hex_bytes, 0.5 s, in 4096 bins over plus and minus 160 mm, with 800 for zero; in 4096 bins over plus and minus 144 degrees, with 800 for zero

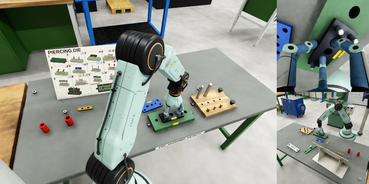R 206 713 524, 3 100 -5, 34 -6 -94, 38, tips 0 -23 145, 25 15 146, -25 14 145. Base. Camera 759, 2 73 69, 100 -3 0

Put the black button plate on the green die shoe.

7C98016C08007FF7F9B9B8007F680E7D67E78027F38077FF800800800
